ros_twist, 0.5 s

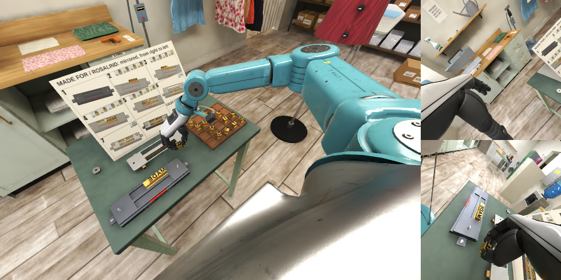R 454 -165 68, -2 -8 -100, 25 96 -9, 13, tips 15 33 124, 24 61 125, 7 62 125. L 504 352 420, 0 0 -100, -100 0 0, 96, tips 15 12 123, 21 -106 124, 4 -106 125. Base. Head -38 52. Camera 119 -46 520, 49 -38 -79, -61 -79 0

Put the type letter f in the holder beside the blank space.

right_twist: {linear: {x: -0.041, y: 0.149, z: -0.001}, angular: {x: -0.04, y: -0.01, z: 1.61}}
right_gripper: {position: 0.000}
right_thumb: {thumb_x: 0.000, thumb_y: 0.000, thumb_z: 0.000}
right_index: {index_x: 0.000, index_y: 0.000, index_z: 0.000}
right_middle: {middle_x: 0.000, middle_y: 0.000, middle_z: 0.000}
left_twist: {linear: {x: 0.000, y: 0.000, z: 0.000}, angular: {x: 0.00, y: 0.00, z: 0.00}}
left_gripper: {position: 0.096}
left_thumb: {thumb_x: 0.000, thumb_y: 0.000, thumb_z: 0.000}
left_index: {index_x: 0.000, index_y: 0.000, index_z: 0.000}
left_middle: {middle_x: 0.000, middle_y: 0.000, middle_z: 0.000}
cmd_vel: {linear: {x: 0.000, y: 0.000}, angular: {z: 0.000}}
head: {pan: 0.00, tilt: 0.00}
